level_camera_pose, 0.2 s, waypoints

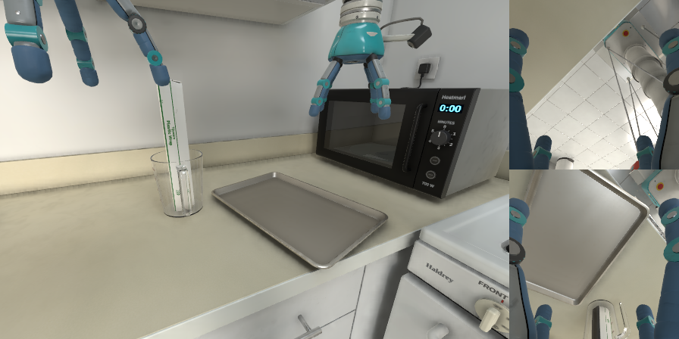R 165 31 408, 0 100 0, -91 0 -41, 126, tips 0 -73 123, 72 0 123, 0 72 123, -72 0 123. L -161 -15 210, 0 100 0, 91 0 41, 126, tips 0 73 123, 73 0 123, 0 -73 123, -73 0 123. Camera 294, 0 34 94, 100 0 0
R541508352500600500409500459126t500500500i500500500m500500500r500500500 L460496302500600500591500541126t500500500i500500500m500500500r500500500

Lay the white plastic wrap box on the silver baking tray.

hold
